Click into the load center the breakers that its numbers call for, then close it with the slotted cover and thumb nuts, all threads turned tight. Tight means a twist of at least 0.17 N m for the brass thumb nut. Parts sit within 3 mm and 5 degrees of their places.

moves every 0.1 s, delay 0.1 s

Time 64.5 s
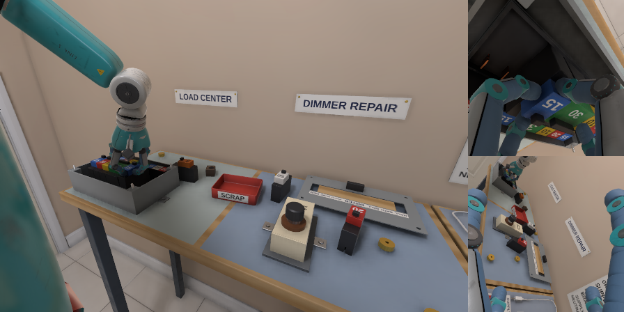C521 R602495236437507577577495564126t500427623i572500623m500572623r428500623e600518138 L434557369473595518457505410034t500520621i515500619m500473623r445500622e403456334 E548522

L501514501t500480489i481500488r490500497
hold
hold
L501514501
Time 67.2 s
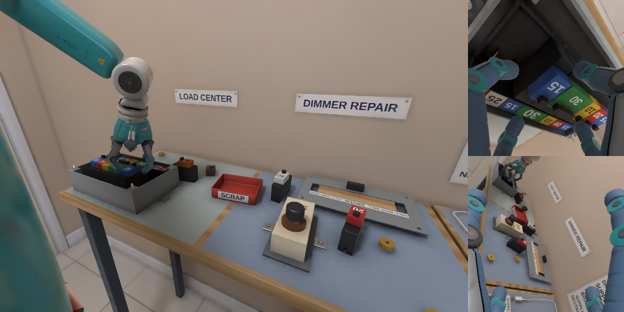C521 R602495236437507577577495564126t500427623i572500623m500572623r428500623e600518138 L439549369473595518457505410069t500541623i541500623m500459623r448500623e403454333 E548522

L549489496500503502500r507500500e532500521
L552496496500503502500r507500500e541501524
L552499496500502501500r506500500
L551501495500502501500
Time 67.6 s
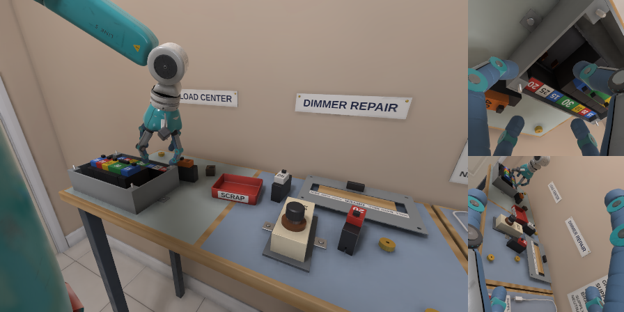C521 R602495236437507577577495564126t500427623i572500623m500572623r428500623e600518138 L463545367471594519453504412069t500541623i541500623m500459623r456500623e419455342 E548522

L552502495500503501500
L552502496500503501500
L552501496500502501500
L552501495500502501500
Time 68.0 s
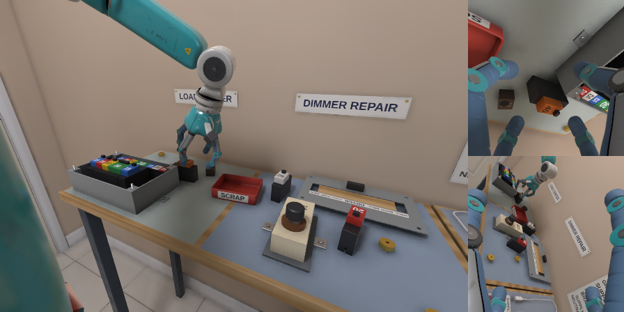C521 R602495236437507577577495564126t500427623i572500623m500572623r428500623e600518137 L483546365470593520450503413069t500541623i541500623m500459623r458500623e440458348 E548522

L552501495500503501500e551505502
L551501496500503501500e550508499
L552501496500502501500e549509495
L551502495500502501500e549512492
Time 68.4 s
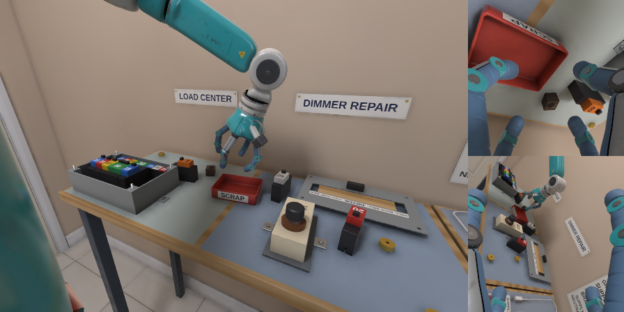C521 R602495236437507577577495564126t500427623i572500623m500572623r428500623e600518138 L506547364469593521447501415069t500541623i541500623m500459623r458500623e462462348 E548522

L551501495500503501500
L547501496500503501500
L541501496500502501500
L531500497
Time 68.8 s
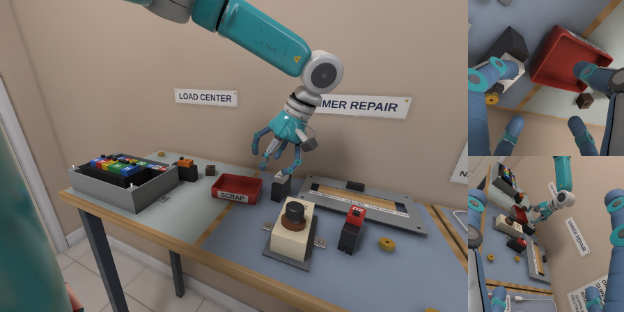C521 R602495236437507577577495564126t500427623i572500623m500572623r428500623e600518137 L528548362468592522444500417069t500541623i541500623m500459623r458500623e482468342 E548522

L520500498500501500500
L509499499
hold
hold
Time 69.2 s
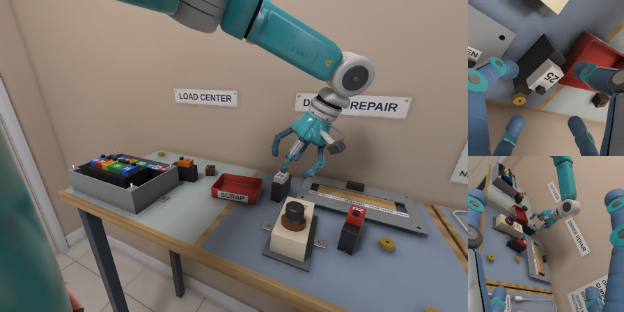C521 R602495236437507577577495564126t500427623i572500623m500572623r428500623e600518137 L536548361468592522443500418069t500541623i541500623m500459623r458500623e487470339 E548522

hold
hold
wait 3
L497504501t500495500i495500500m500505500r505500500
L495510503
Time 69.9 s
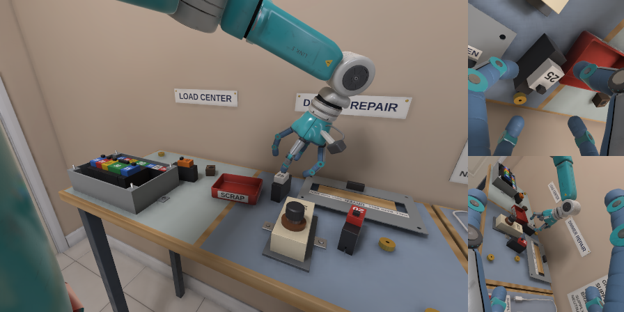C521 R602495236437507577577495564126t500427623i572500623m500572623r428500623e600518138 L535549361468592522443500418068t500540623i541500623m500459623r459500623e487470340 E548522

L493516504i495500500m500505500r505500500
L493519504t500497500i495500499m500505499r505500499
L493517504t500489498i483500496m500516496r516500496
L495512503t500497500i494500499m500506499r505500499
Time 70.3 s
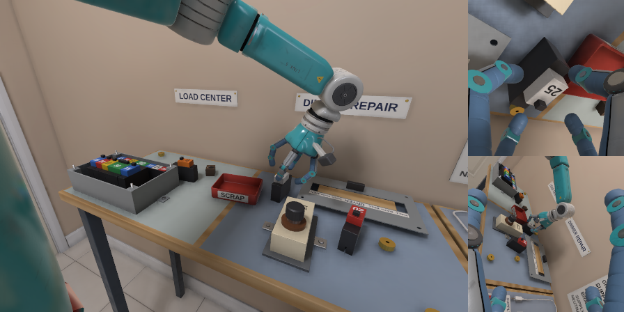C521 R602495236437507577577495564126t500427623i572500623m500572623r428500623e600518137 L532557364468592522443500418047t500531622i529500622m500471621r471500621e486475340 E548522

L497506501500499500500t500502501i503500501m500497501r497500501
Lr493500502
hold
Lt500501500
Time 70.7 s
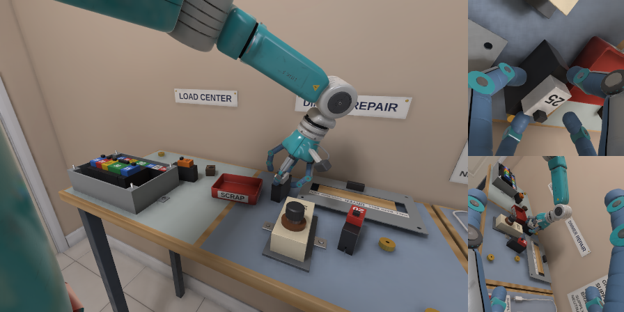C521 R602495236437507577577495564126t500427623i572500623m500572623r428500623e600518138 L532559364468592522444500417056t500535623i534500623m500466623r466500623e486476340 E548522

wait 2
Lt500491500i491500500m500508500r508500500
Lt500488500i488500500m500512500r511500500
Lt500488500i488500500m500512500r511500500
Lt500498500i497500500m500504500r503500500
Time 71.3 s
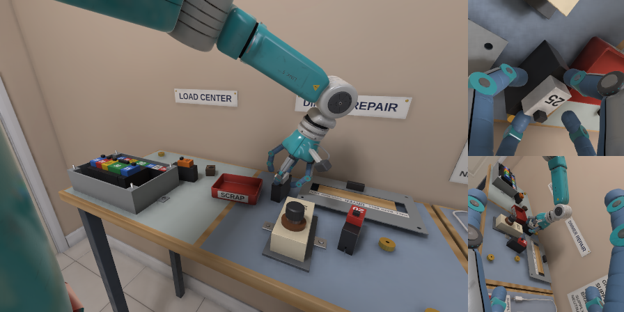C521 R602495236437507577577495564126t500427623i572500623m500572623r428500623e600518138 L532558364468592522444500417041t500526623i527500623m500472623r472500623e486476340 E548522

Lt500490496i486500494m500514494r514500495
Lt500478488i471500483m500530483r528500484
Lt500469479i462500470m500541469r538500471
Li469500476r531500476
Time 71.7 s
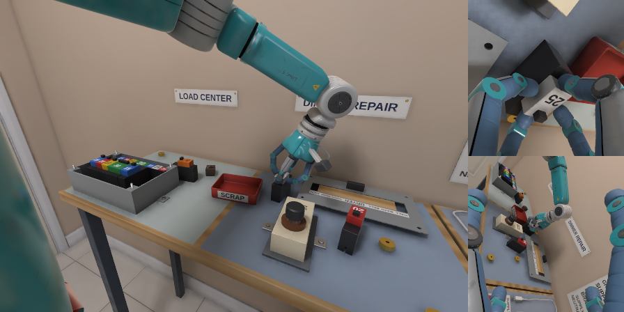C521 R602495236437507577577495564126t500427623i572500623m500572623r428500623e600518137 L532559364468592522444500417034t500523622i517500620m500476622r484500619e486476340 E548522

L499494500i469500475r529500479
L499486500i468500475r528500480
L498474500t500471481
L494463499
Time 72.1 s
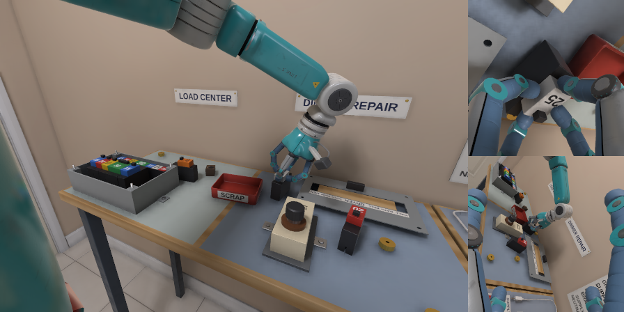C521 R602495236437507577577495564126t500427623i572500623m500572623r428500623e600518137 L532555364468592522443500418033t500523622i517500620m500476622r484500618e484472341 E548522

L485458499
L474458500501499500500
L463466501501498500500
L454478501500498500500
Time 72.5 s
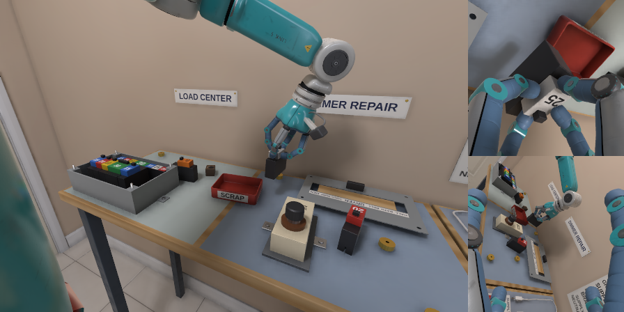C521 R602495236437507577577495564126t500427623i572500623m500572623r428500623e600518138 L524538364468592522444501417033t500523622i517500620m500476622r484500618e472460345 E548522

L449489501500497500500r528500482
L447497501500497500500e454487505
L447500500499498500500
L448500500500498501500
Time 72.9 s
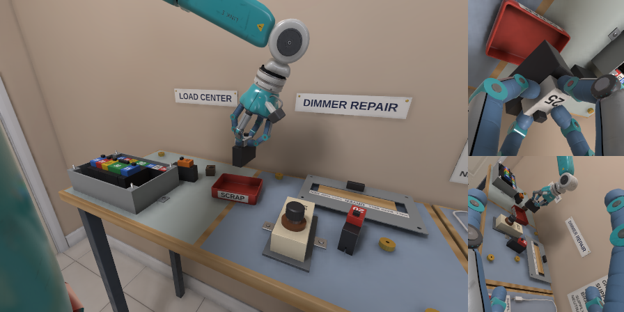C521 R602495236437507577577495564126t500427623i572500623m500572623r428500623e600518137 L502535365467592521447501415033t500523622i517500620m500476622r484500619e451454347 E548522

L447501501500497501500
L447501501500497500500
L446501501500497500500
L447500501
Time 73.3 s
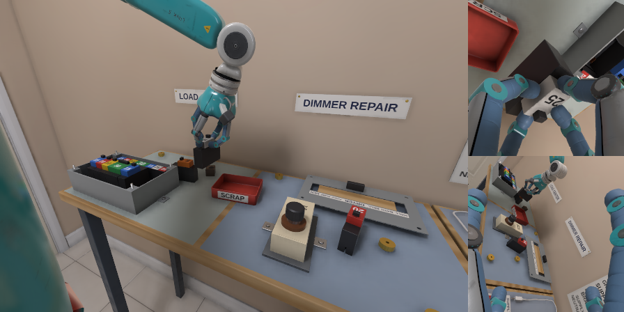C521 R602495236437507577577495564126t500427623i572500623m500572623r428500623e600518137 L478536365466592520451500413033t500523622i517500620m500476622r484500619e430453345 E548522

L448500501500498500500
L448501501500497501500i468500474m501540469r527500482
L449501500500497501500
L454500500500498500500
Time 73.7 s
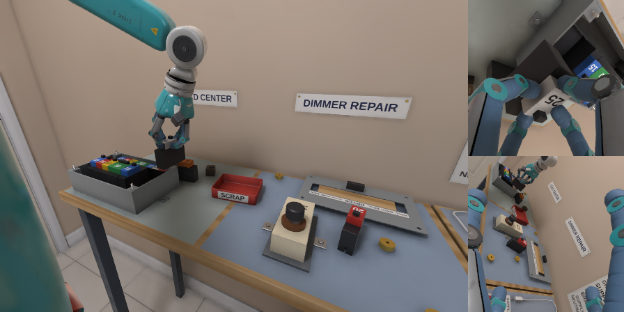C521 R602495236437507577577495564126t500427623i572500623m500572623r428500623e600518138 L455537366465592518454500411033t500523622i517500620m500476622r484500619e411453337 E548522

L463500501
L474500500500499500500
L485499500m501540469
Lm501540469r527500483
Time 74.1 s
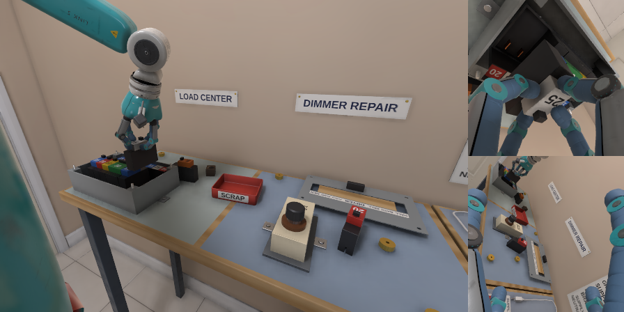C521 R602495236437507577577495564126t500427623i572500623m500572623r428500623e600518138 L441538366465592518456500410033t500523622i517500620m500476622r484500619e401453331 E548522

Lt500470480m501540469
Lm501540469
Lm502540469
Lm502540469
Lr513500493
Li474500482m500528484r492500498
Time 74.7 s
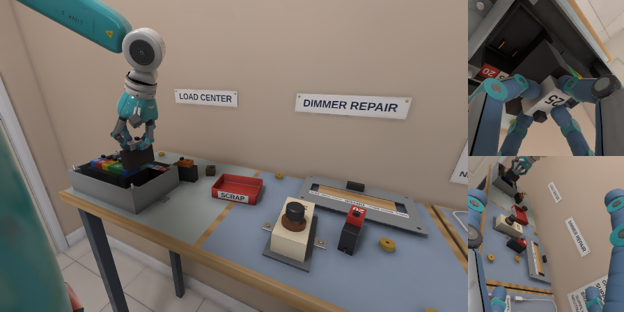C521 R602495236437507577577495564126t500427623i572500623m500572623r428500623e600518138 L441538366465592518456500410033t500523622i517500620m500476622r484500619e401453331 E548522

Lr484500505
Lr482500506
Lt500472481i476500483m500530483r482500504
Lr482500502
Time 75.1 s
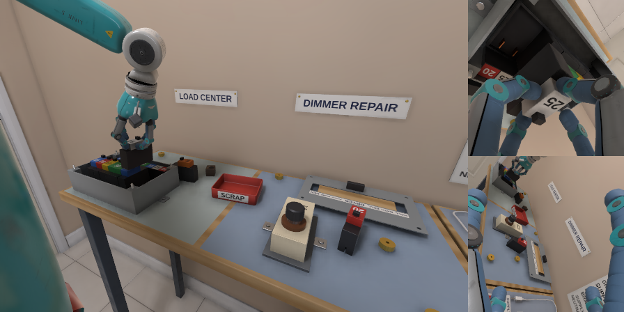C521 R602495236437507577577495564126t500427623i572500623m500572623r428500623e600518138 L441538366465592518456500410033t500521621i515500619m500475623r467500623e401453331 E548522

Lm500525488r484500500
Lr484500499
Lt500473483i477499484r486500498
hold
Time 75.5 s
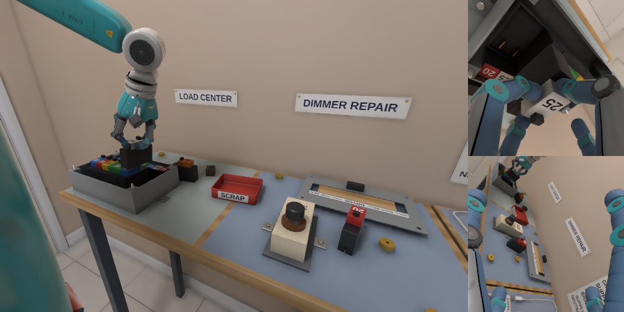C521 R602495236437507577577495564126t500427623i572500623m500572623r428500623e600518138 L441538366465592518456500410034t500520620i515500619m500473623r449500623e401453331 E548522

hold
L498500499500500498500
L498502499501499495500
L497506498501499492500
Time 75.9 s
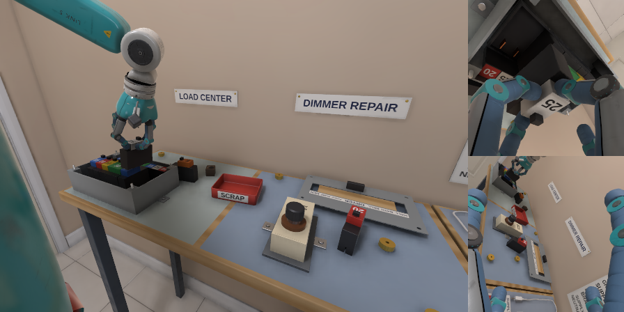C521 R602495236437507577577495564126t500427623i572500623m500572623r428500623e600518138 L440538366468593518456502410033t500519620i515500619m500473623r443500622e400453330 E548522

L497510497501500490500
L497516498501500493500
L498522500501500497500
L499523501
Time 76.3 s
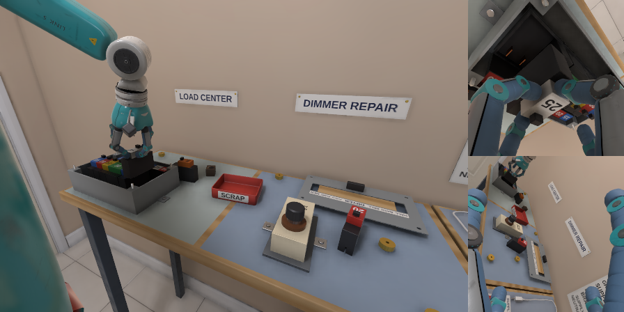C521 R602495236437507577577495564126t500427623i572500623m500572623r428500623e600518138 L440546366478596519457508410033t500519620i515500619m500472624r443500622e399453329 E548522

L499520500
L499517499
L499515499
L500514500
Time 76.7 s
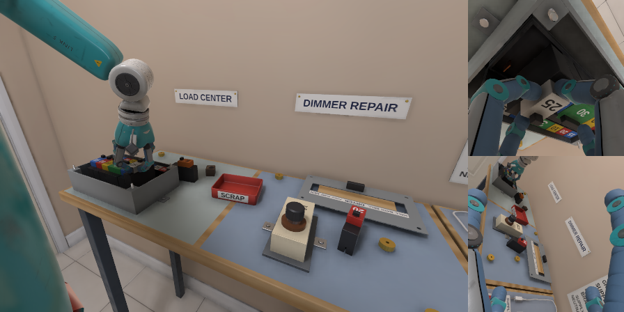C521 R602495236437507577577495564126t500427623i572500623m500572623r428500623e600518138 L439556366478596519457508410033t500519620i515500619m500472624r443500622e402455333 E548522

L500512500
L500511500
L499514500
hold
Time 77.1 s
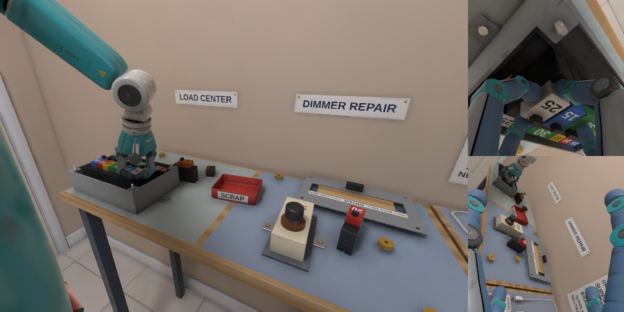C521 R602495236437507577577495564126t500427623i572500623m500572623r428500623e600518139 L439558366477595520457509410033t500518619i514500618m500472623r443500622e404456335 E548522

L500513501t500482490i482500489r493500497
L500513501
hold
L500511501
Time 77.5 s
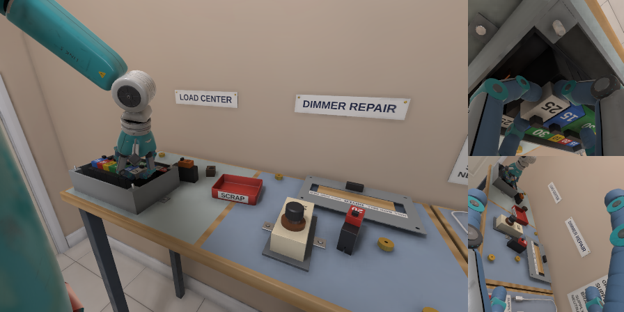C521 R602495236437507577577495564126t500427623i572500623m500572623r428500623e600518138 L439558366477595520457509410033t500519619i514500618m500472623r438500619e404456335 E548522

L500505501
L500499501t500485493i484500491m500520493
L500497501
L501496500
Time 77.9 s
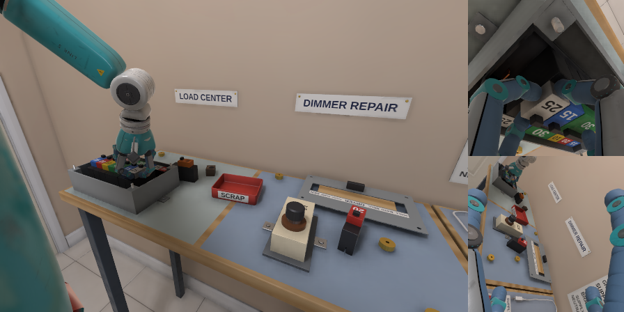C521 R602495236437507577577495564126t500427623i572500623m500572623r428500623e600518138 L439557365478596519457508410034t500519620i515500619m500472623r436500619e403456333 E548522

L501496500
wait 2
Lt500491496i491500496m500510497
Lt500499500i499500500m500501500
Lt500501500i501500500m500498500r498500500
Lt500502500i503500500m500497500r497500500
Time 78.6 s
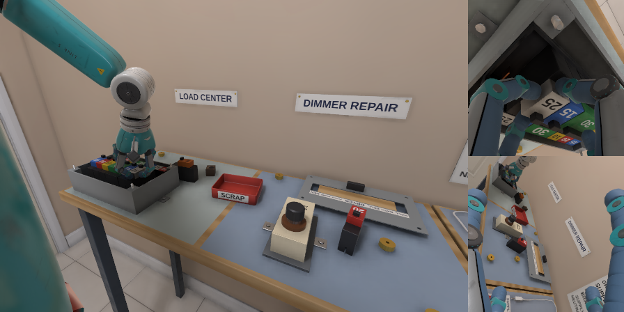C521 R602495236437507577577495564126t500427623i572500623m500572623r428500623e600518138 L439556366477596519457508410038t500522622i516500620m500471624r436500619e403456333 E548522

Lt500503499i503500499m500496499r495500499
Lt500513501i514500502m500490500r494500501
Lt500518501i521500503m500489499r498500502
Li520500503r504500503
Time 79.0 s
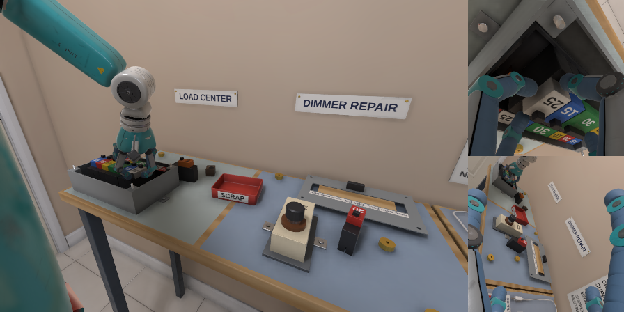C521 R602495236437507577577495564126t500427623i572500623m500572623r428500623e600518138 L440556366478596519457508410057t500533622i527500621m500463623r430500619e403456333 E548522

Lt500508501i514500502r509500503
Lm500498500r510500503
L500495499i504500501r510500502
L501487499i504500500r509500501
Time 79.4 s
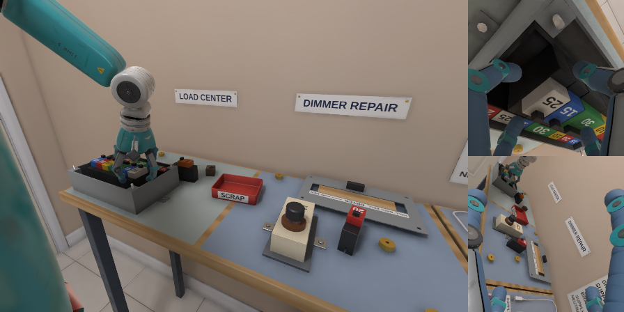C521 R602495236437507577577495564126t500427623i572500623m500572623r428500623e600518138 L440556366478596519457508410070t500541623i540500623m500458623r440500623e403455333 E548522

L505477498499500499500r508500500
L511468495498501498500i501500500r508500500
L522466492497501497500r507500500
L535473489496502496500r507500500
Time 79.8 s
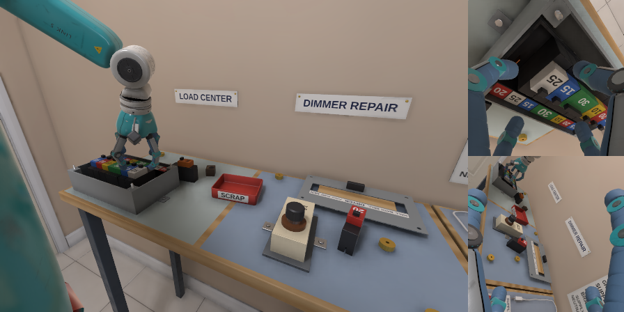C521 R602495236437507577577495564126t500427623i572500623m500572623r428500623e600518138 L445544364481597517456507410070t500541623i542500623m500458623r450500623e400453330 E548522

L545484487495503495500r507500500
L549494485494503494500r507500500e526498518
L549500484494503494500e530496519
L549502484494503493500
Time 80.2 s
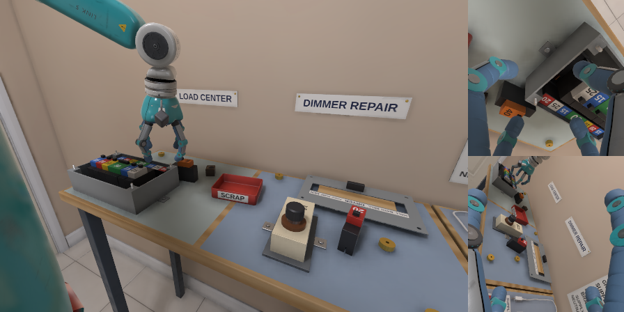C521 R602495236437507577577495564126t500427623i572500623m500572623r428500623e600518138 L466540357489599510453503412070t500541623i542500623m500458623r457500623e410452337 E548522

L549504484493503493500
L548504485494504493500
L549504484494504493500
L548504484494503493500
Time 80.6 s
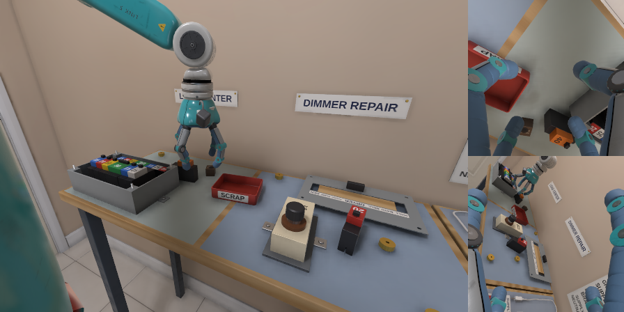C521 R602495236437507577577495564126t500427623i572500623m500572623r428500623e600518137 L488542350500600500448500415070t500541623i542500623m500458623r458500623e425453344 E548522

L549503485495503493500
L549503485495503493500e537506509
L549504484495503493500e537506507
L549504484495503492500e536509505
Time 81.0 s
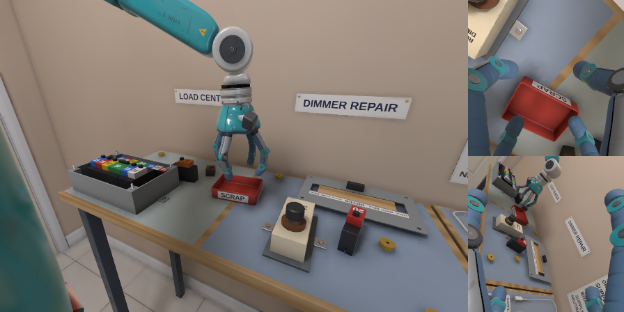C521 R602495236437507577577495564126t500427623i572500623m500572623r428500623e600518137 L510544343510599492444499417070t500541623i542500623m500458623r458500623e441457348 E548522

L548504484495503492500
L548503485495504492500
L549503484495504493500
L549503484495503493500
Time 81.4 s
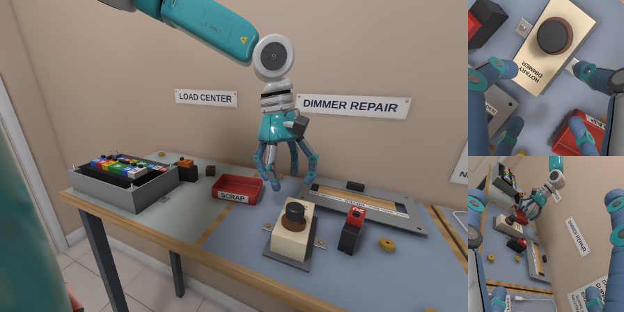C521 R602495236437507577577495564126t500427623i572500623m500572623r428500623e600518137 L532546336520597484440499420070t500541623i542500623m500458623r458500623e457462349 E548522

L546504485495503492500
L542503486496503493500
L534502489497502494500e524512495
L524501492498501496500e519506495
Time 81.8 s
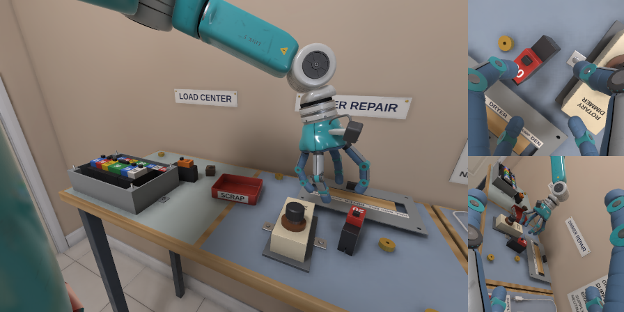C521 R602495236437507577577495564126t500427623i572500623m500572623r428500623e600518137 L551548330528593476436500423070t500541623i542500623m500458623r458500623e469469347 E548522

L513500495499500497500
L505499498
hold
hold
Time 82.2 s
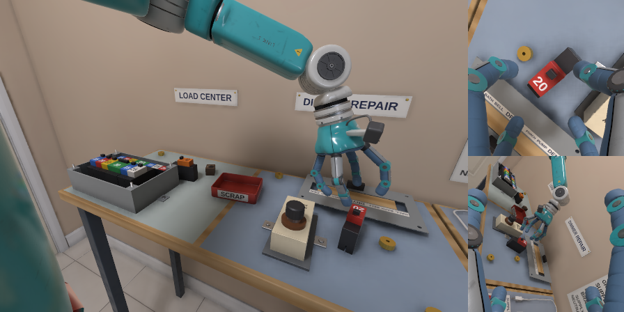C521 R602494236437507577577495564126t500427623i572500623m500572623r428500623e600517138 L555548329530592476436501423070t500541623i542500623m500458623r458500623e472469346 E548522

hold
L501504498t500495500i495500500m500505500r505500500
L503510497
L505516495t500495500i495500500m500505500r505500500
L506519495i496500499m500504499r504500499
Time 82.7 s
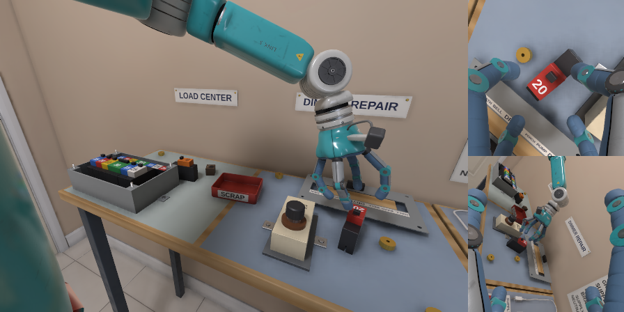C521 R602494236437507577577495564126t500427623i572500623m500572623r428500623e600517138 L556551328530592476436500423062t500537623i538500623m500462623r462500623e474472345 E548522

L505517495t500489497i484500496m500515496r515500496
L503511496t500496499i495500499m500505499r505500499
L501505498t500502500i502500501m500498501r498500501
hold
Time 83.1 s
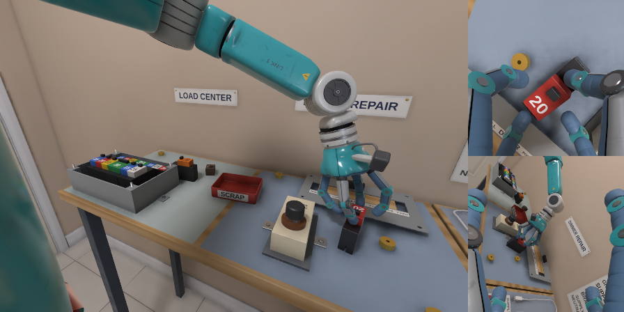C521 R602494236437507577577495564126t500427623i572500623m500572623r428500623e600517138 L558558327530592475436500423047t500530622i529500621m500470621r470500621e477476344 E548522

hold
hold
Lt500497500i496500500m500504500r504500500
Lt500489500i488500500m500511500r511500500
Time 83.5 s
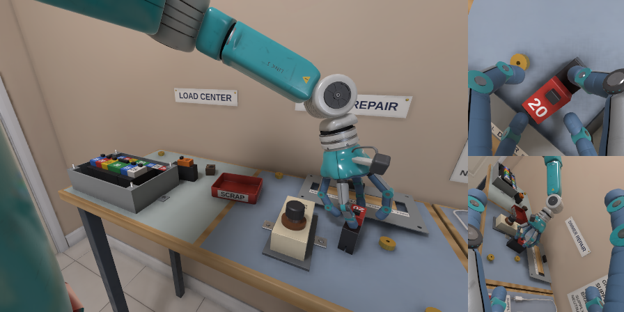C521 R602494236437507577577495564126t500427623i572500623m500572623r428500623e600517138 L558558327530592476436501423056t500535623i534500623m500465623r466500623e477476344 E548522

Li488500500m500511500r511500500
Lt500489500i489500500m500511500r511500500
Lt500496499i493500498m500506498r506500498
Lt500485493i479500489m500522489r521500489
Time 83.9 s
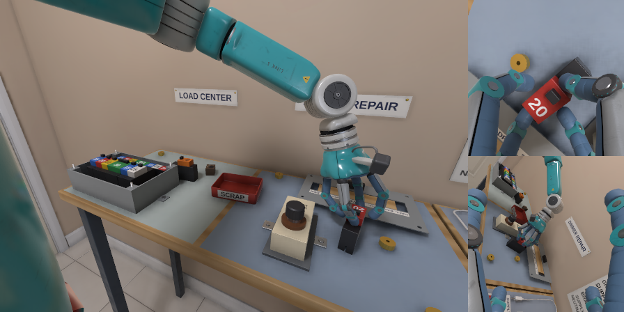C521 R602494236437507577577495564126t500427623i572500623m500572623r428500623e600517138 L558558327530592476436501423037t500525623i522500623m500475623r478500623e477476344 E548522

Lt500474484i467500476m500536475r533500477
Lt500470480i467500473m500540469r534500474
L499497499t500471481i469500476m500540470r533500475
L499490499i470500478
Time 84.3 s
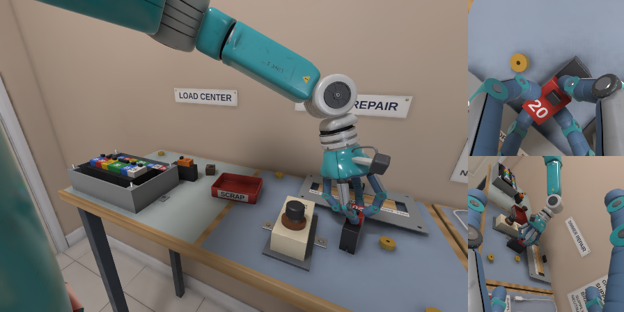C521 R602494236437507577577495564126t500427623i572500623m500572623r428500623e600517138 L558558327530592476436500423033t500523622i515500619m500477622r482500620e477476344 E548522

L499480500500499500500i471500479
L496467501499497502500
L490458503498493504500
L480457505497484507500
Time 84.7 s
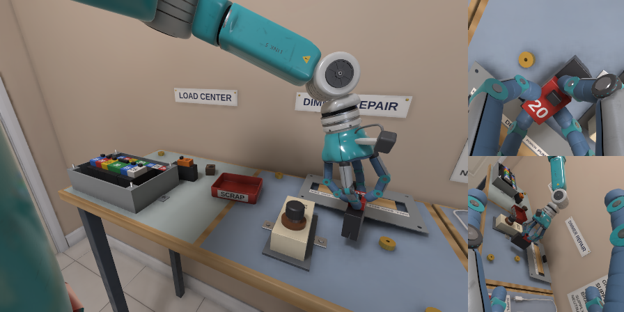C521 R602494236437507577577495564126t500427623i572500623m500572623r428500623e600517138 L556546327529593476441498420033t500523622i515500619m500477622r482500620e473468345 E548522

L469461509497475511500e477464503
L459473512496467515500e473466502
L453484514496461516500e472473501
L450494515497458517500e471478500
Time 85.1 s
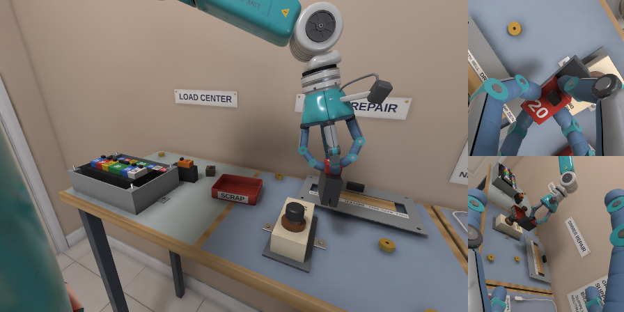C521 R602495236437507577577495564126t500427623i572500623m500572623r428500623e600518138 L539535333520596482486485402033t500523622i515500619m500477622r482500620e462455347 E548522

L449498516499457516500e471482499
L449500516500456515500i471500480e472485498
L450500516502456514500e473487497
L450500515503456513500e473488496
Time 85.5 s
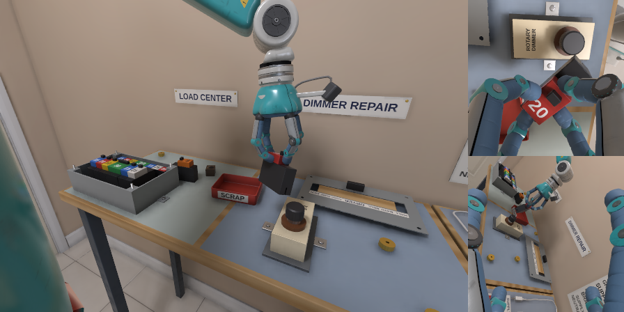C521 R602495236437507577577495564126t500427623i572500623m500572623r428500623e600518138 L517535340507599491552489415033t500523622i515500619m500477622r482500620e449448346 E548522

L450500515505456512500
L450500516506455511500
L450500516508455510500
L450500515509456509500e468502495
